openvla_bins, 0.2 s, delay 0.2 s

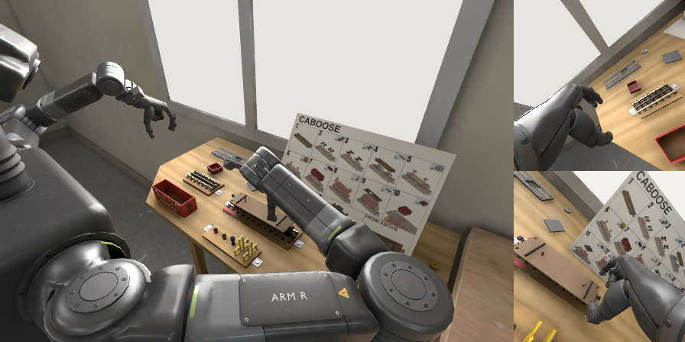R 66 105 710, 4 83 55, 56 -48 67, 42, tips 15 9 118, 15 88 123, 6 43 74, -10 41 66, -21 39 59. L -325 -139 912, 3 83 56, -64 45 -62, 60, tips 15 -9 124, 24 -84 125, 7 -84 126, -10 -40 66, -21 -39 60. Base. Camera 586, -3 -82 -56

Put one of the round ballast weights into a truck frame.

156 145 110 129 118 122 68 128 128 128 127 127 128 128 128 128 128 128 128 128 128 128 128 128 128 128 128 128 160 128 128 128 128 128 128 128 128 128 128 128 128 128 128 128 128 128 128
